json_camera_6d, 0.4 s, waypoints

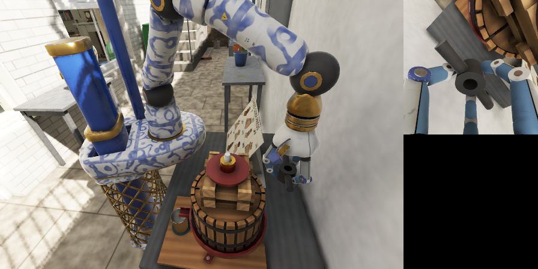R 216 100 461, 9 81 58, -22 -55 81, 32, tips 0 -25 146, 21 13 146, -19 11 145. Base. Camera 701, -8 -81 -58
{"arm": {"position": [0.216, 0.100, 0.461], "rotation": [-0.971, 0.197, -0.132, -0.221, -0.550, 0.805], "gripper": 0.032, "thumb": [0.000, -0.025, 0.146], "index": [0.021, 0.013, 0.146], "middle": [-0.019, 0.011, 0.145]}, "base": [0.000, 0.000, 0.000]}

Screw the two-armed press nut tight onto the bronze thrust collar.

{"arm": {"position": [0.121, 0.008, 0.408], "rotation": [-0.979, 0.172, -0.111, -0.190, -0.562, 0.805], "gripper": 0.018, "thumb": [0.000, -0.007, 0.138], "index": [0.001, -0.001, 0.134], "middle": [-0.001, 0.000, 0.134]}, "base": [0.000, 0.000, 0.000]}
